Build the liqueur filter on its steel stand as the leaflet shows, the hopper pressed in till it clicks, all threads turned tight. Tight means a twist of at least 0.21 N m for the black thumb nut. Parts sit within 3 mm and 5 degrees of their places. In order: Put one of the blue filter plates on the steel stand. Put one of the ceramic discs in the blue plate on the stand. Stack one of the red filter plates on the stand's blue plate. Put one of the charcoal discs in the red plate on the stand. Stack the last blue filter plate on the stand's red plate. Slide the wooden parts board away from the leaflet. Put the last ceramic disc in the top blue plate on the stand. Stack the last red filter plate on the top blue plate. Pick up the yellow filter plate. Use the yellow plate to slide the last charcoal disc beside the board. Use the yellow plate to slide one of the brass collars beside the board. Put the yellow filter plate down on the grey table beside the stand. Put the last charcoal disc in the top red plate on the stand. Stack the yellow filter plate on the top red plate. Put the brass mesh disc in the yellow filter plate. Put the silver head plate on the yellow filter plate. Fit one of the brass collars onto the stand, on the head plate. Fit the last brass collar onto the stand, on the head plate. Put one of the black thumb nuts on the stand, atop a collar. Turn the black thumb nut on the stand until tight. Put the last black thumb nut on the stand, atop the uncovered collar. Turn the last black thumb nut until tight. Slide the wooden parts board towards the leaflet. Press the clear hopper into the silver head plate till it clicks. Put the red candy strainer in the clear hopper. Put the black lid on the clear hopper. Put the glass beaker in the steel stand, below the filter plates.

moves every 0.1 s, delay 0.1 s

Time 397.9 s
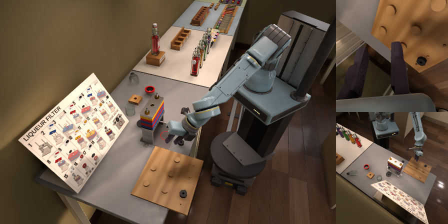C545 R506676384449586494582551527031e590594430

R523523461481528486500e501525482
R523524461482528486500
R522524462483528486500
R522525463485529485500
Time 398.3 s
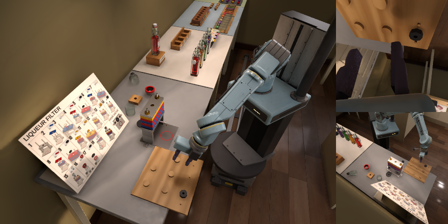C545 R518688365465593485591529470042e590604423

R520526466487527485500
R516523474490522487500
R509517486493515491500
R504509494496508495500
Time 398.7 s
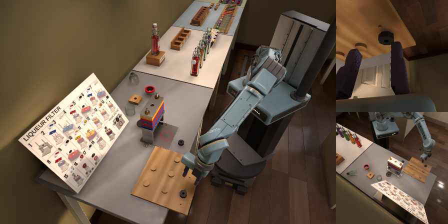C545 R526698352479596479577503436042e589616417

hold
R499500500
hold
R498501500500500500497
